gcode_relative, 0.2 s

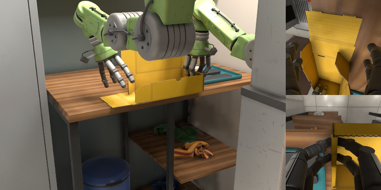R 495 -172 849, 9 0 -100, -5 100 0, 3, tips 19 -7 146, 18 11 146, -18 10 146, -18 -9 145. L 537 136 862, -22 -32 -92, 97 4 -24, 126, tips 19 74 147, 18 -74 146, -18 -74 146, -18 74 147. Base. Camera -495 560 1183, 85 -43 -32, -45 -89 -1

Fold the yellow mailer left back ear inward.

T1 G91 G1 X-0.2 Y0.2 Z-1.9 A0.0 B0.0 C0.0 S0.0
T2 G91 G1 X7.4 Y-22.7 Z-6.6 A-0.1 B0.1 C-1.6 S126.1
